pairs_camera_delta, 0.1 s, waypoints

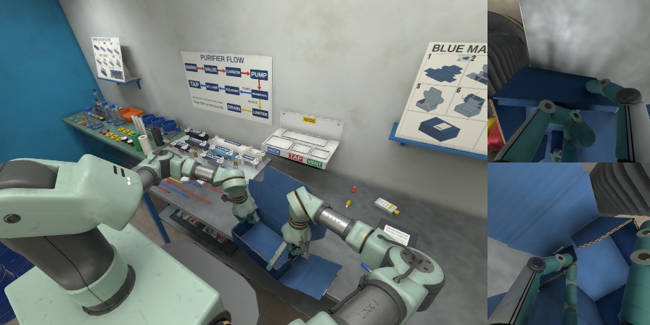R 171 313 769, 1 83 55, -91 -22 35, 65, tips 0 -2 143, 94 53 132, -7 9 139. L 24 242 891, 25 75 61, 4 -63 77, 26, tips 0 39 145, -19 10 90, -1 2 134. Base. Camera 784, -8 -80 -59

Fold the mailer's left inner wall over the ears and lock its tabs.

R: position x=+2 y=+0 z=+3 rotation rx=-0.4 ry=+0.3 rz=+0.0 grip=-3 thumb thumb_x=+0 thumb_y=+10 thumb_z=-6 index index_x=-4 index_y=-1 index_z=+3 middle middle_x=+11 middle_y=-14 middle_z=-9 | L: position x=+3 y=+0 z=+3 grip=+6 thumb thumb_x=+0 thumb_y=+0 thumb_z=+0 index index_x=+0 index_y=-4 index_z=+4 middle middle_x=+10 middle_y=+7 middle_z=-9 | base forward=+0 left=+0 turn_left=+0.0
